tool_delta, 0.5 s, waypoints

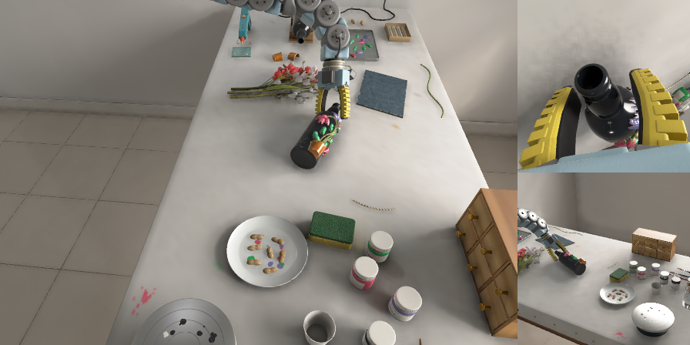R 206 650 830, -2 78 -63, 82 -34 -45, 58. Base. Camera 679, -1 73 68, 100 2 0

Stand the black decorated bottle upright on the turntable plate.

R500500500500501500461 B500500500
